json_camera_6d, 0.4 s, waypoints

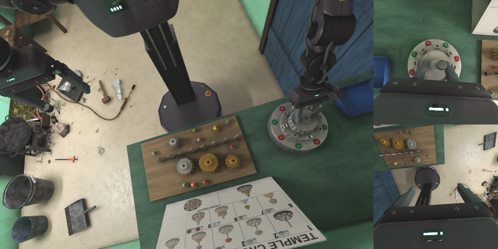R -290 -67 427, 19 31 93, -95 28 10, 110. L 410 -25 632, 28 72 64, -95 28 10, 45. Base. Camera 778, -19 -31 -93
{"right": {"position": [-0.290, -0.067, 0.427], "rotation": [0.234, 0.907, -0.349, -0.954, 0.284, 0.098], "gripper": 0.110}, "left": {"position": [0.410, -0.025, 0.632], "rotation": [0.103, 0.636, -0.765, -0.955, 0.278, 0.103], "gripper": 0.045}, "base": [0.000, 0.000, 0.000]}

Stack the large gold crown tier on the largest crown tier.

{"right": {"position": [-0.289, -0.066, 0.427], "rotation": [0.235, 0.907, -0.349, -0.954, 0.284, 0.098], "gripper": 0.110}, "left": {"position": [0.396, -0.057, 0.604], "rotation": [0.103, 0.636, -0.765, -0.955, 0.278, 0.103], "gripper": 0.045}, "base": [0.000, 0.000, 0.000]}
